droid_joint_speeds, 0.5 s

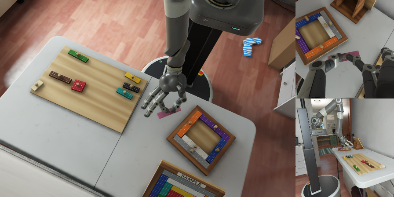R joints 34 49 9 142 -19 -44 75, 462 -60 115, 52 19 -83, 43 -90 6, 9, tips 0 -18 176, 30 111 168, 0 14 178, -30 111 168. Torso joints 868. Camera 880 -147 1015, -43 -2 -90, -26 96 10

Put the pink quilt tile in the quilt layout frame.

[-0.40, 0.07, 0.14, -0.10, -0.02, 0.16, -0.20, 1.00, 0.000, 0.000, 0.000, 0.000, 0.000, 0.000, 0.000, 0.000, 0.000, 0.000, 0.000, 0.000, 0.000]
